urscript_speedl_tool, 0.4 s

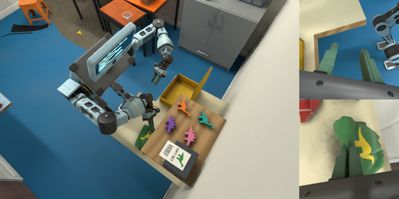R -19 1108 359, 18 63 -75, -48 -61 -63, 4. L -5 1121 738, -51 60 -61, -52 35 78, 40. Base. Camera 1936, -3 89 46, 100 3 0

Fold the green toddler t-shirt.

speedl(in_tool([-0.012, -0.085, 0.014, -0.03, 0.00, -0.04]), a=5) # right
rq_move(255) # right
speedl(in_tool([0.000, 0.000, 0.000, 0.00, 0.00, 0.00]), a=5) # left
rq_move(162) # left
set_base([0.000, 0.000, 0.000])
